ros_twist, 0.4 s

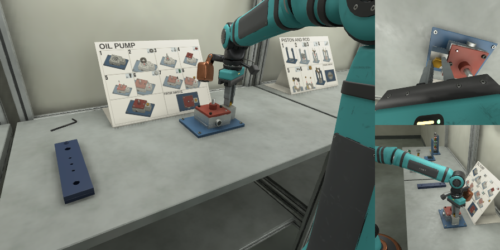R 529 -402 80, 0 0 -100, -12 99 0, 21. Camera 120 297 375, 59 -67 -45, -74 -67 3

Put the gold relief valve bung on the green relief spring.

twist: {linear: {x: -0.001, y: 0.000, z: -0.001}, angular: {x: 0.00, y: 0.01, z: -2.02}}
gripper: {position: 0.000}
